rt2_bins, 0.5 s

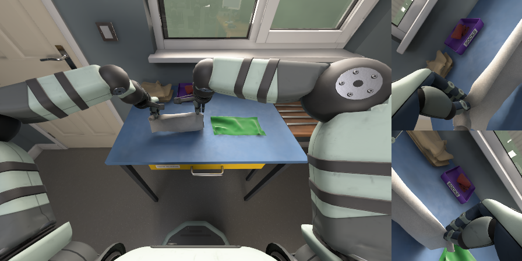R 567 -7 959, 0 0 -100, 100 6 0, 0, tips 13 33 105, 17 42 106, 4 43 105, -11 38 102. L 570 175 934, 0 0 -100, -100 7 0, 0, tips 13 -31 105, 18 -43 106, 4 -44 106, -11 -38 102. Base. Head 0 49. Camera 133 1 1327, 66 0 -75, 0 -100 0

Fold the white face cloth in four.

0 95 128 103 128 128 130 255 128 128 128 128 128 128 128 128 128 128 128 128 103 128 101 128 128 128 255 128 128 128 128 128 128 128 128 128 128 128 128 128 128 128 128 128
